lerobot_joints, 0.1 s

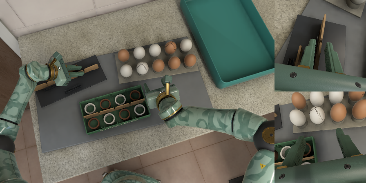R joints 104 16 -128 105 40 -48 -66, 521 4 158, 65 38 -65, 50 -86 0, 60. L joints 29 45 -23 73 -109 69 -79, 545 338 61, 47 -59 -65, -78 -63 0, 20. Torso joints 527. Base. Camera 179 -11 1044, 32 8 -94, 23 -97 0
{"right_j1.pos": 104.2, "right_j2.pos": 15.9, "right_j3.pos": -128.1, "right_j4.pos": 105.5, "right_j5.pos": 40.3, "right_j6.pos": -48.4, "right_j7.pos": -65.6, "right_grip.pos": 55, "left_j1.pos": 29.0, "left_j2.pos": 45.0, "left_j3.pos": -23.4, "left_j4.pos": 72.6, "left_j5.pos": -108.6, "left_j6.pos": 69.0, "left_j7.pos": -79.4, "left_grip.pos": 18, "t1.pos": 527.1, "forward.pos": 0.0, "left.pos": 0.0, "turn_left.pos": 0.0}

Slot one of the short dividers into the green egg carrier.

{"right_j1.pos": 104.1, "right_j2.pos": 15.9, "right_j3.pos": -128.1, "right_j4.pos": 105.5, "right_j5.pos": 40.3, "right_j6.pos": -48.5, "right_j7.pos": -65.6, "right_grip.pos": 55, "left_j1.pos": 28.9, "left_j2.pos": 45.1, "left_j3.pos": -23.4, "left_j4.pos": 72.7, "left_j5.pos": -108.6, "left_j6.pos": 69.0, "left_j7.pos": -79.4, "left_grip.pos": 18, "t1.pos": 527.1, "forward.pos": 0.0, "left.pos": -0.2, "turn_left.pos": 0.0}
